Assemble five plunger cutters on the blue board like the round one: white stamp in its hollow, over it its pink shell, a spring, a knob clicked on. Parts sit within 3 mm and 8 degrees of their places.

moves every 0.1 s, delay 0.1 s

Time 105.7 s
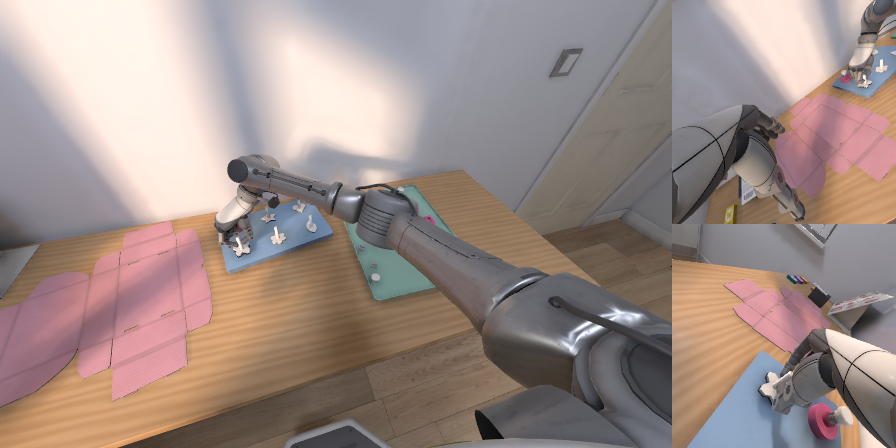C544 R433641374498600498413497451000t518539622i519561623m507548570r489546562e528587343 L361571282500600500525500403104t509510633i525388635m507387635r489387631e358564181 E485544

R501503499
R501502498
R501501499
hold
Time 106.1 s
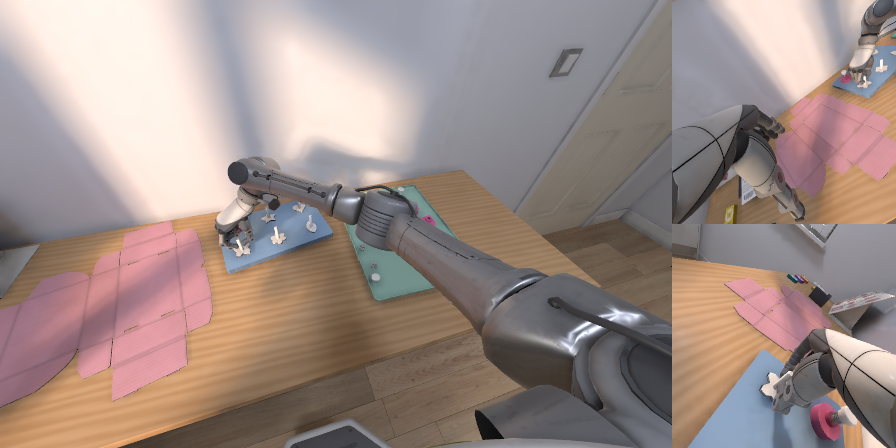C544 R433642374498600498413497451000t518539622i519561623m507548570r489546562e527587343 L361571282500600500525500403104t509510633i525388635m507387635r489387631e358564181 E485544

hold
hold
hold
R502500499
hold
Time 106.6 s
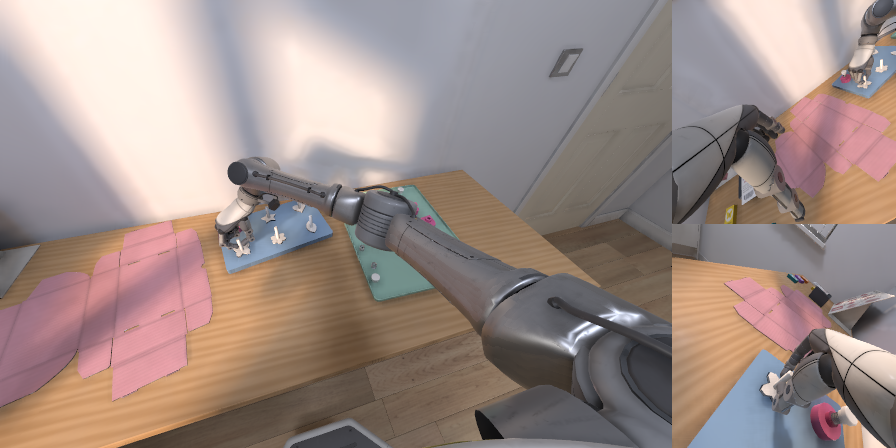C544 R433642374498600498413497451000t518539621i519561623m507548570r489546562e527587343 L361571282500600500525500403104t509510633i525388635m507387635r489387631e358564181 E485544

hold
hold
R501497499
R501495499
R501494500
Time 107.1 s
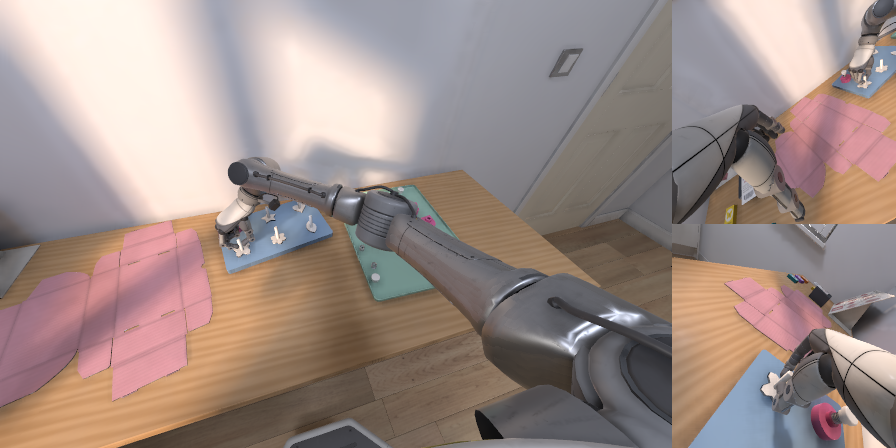C544 R433641374498600498413497451000t518539622i519561623m507548570r489546562e528587343 L361571282500600500525500403104t509510633i525388635m507387635r489387631e358564181 E485544

R501495499
hold
R501498499
hold
